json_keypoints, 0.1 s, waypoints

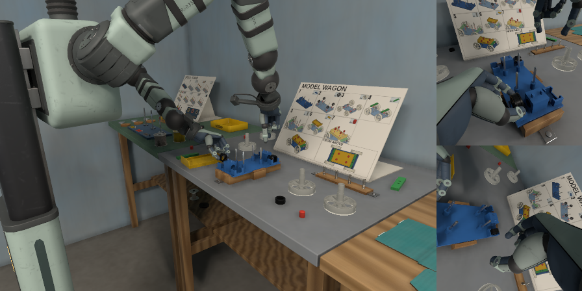R 501 -253 142, 0 0 -100, 88 48 0, 24, tips 12 14 105, 13 64 105, 5 37 62, -9 34 55. L 436 -116 66, -10 -71 -70, -99 14 -1, 13, tips 12 -21 104, 13 -56 105, 6 -37 54, -8 -35 48. Base. Camera -162 -812 374, 61 74 -28, 76 -65 -4
{"right": {"points": [500.4, -253.0, 261.6, 481.4, -263.1, 141.5, 520.1, -241.9, 141.7], "thumb": [12.5, 13.8, 104.7], "index": [12.9, 64.4, 105.4], "middle": [5.4, 36.7, 62.0], "ring": [-8.6, 33.7, 55.1]}, "left": {"points": [447.9, -31.5, 150.7, 420.3, -113.8, 66.3, 452.7, -118.4, 66.5], "thumb": [12.4, -21.2, 104.3], "index": [12.7, -56.2, 105.0], "middle": [5.5, -36.8, 54.5], "ring": [-8.4, -34.8, 48.4]}, "base": [0.0, 0.0, 0.000]}

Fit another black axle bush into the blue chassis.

{"right": {"points": [500.1, -253.3, 261.2, 481.2, -263.3, 141.1, 519.7, -242.2, 141.3], "thumb": [12.6, 14.3, 104.7], "index": [13.0, 63.8, 105.3], "middle": [5.4, 36.8, 61.4], "ring": [-8.6, 33.8, 54.9]}, "left": {"points": [448.4, -33.1, 149.0, 426.5, -115.5, 64.1, 446.3, -118.5, 64.2], "thumb": [14.4, -29.2, 103.3], "index": [13.5, -50.4, 103.8], "middle": [5.5, -36.9, 54.4], "ring": [-8.4, -34.9, 48.3]}}
